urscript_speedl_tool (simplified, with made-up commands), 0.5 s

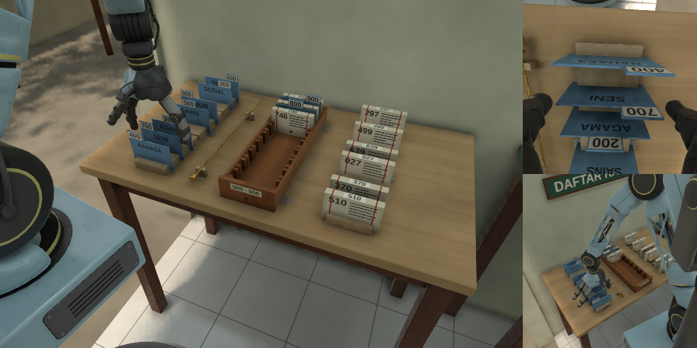R -284 517 806, 0 100 0, -92 0 40, 140, tips 0 -83 176, 30 125 157, 0 80 178, -30 125 157. Base. Camera 613, -1 64 77, 100 2 0

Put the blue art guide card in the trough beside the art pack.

speedl(in_tool([0.000, 0.000, 0.033, 0.00, 0.01, 0.00]), a=5)
rq_move(44)
set_thumb([0.000, 0.013, 0.001])
set_index([0.000, -0.008, 0.007])
set_middle([0.000, -0.020, 0.002])
set_ring([0.000, -0.007, 0.005])
set_base([0.000, 0.000, 0.000])
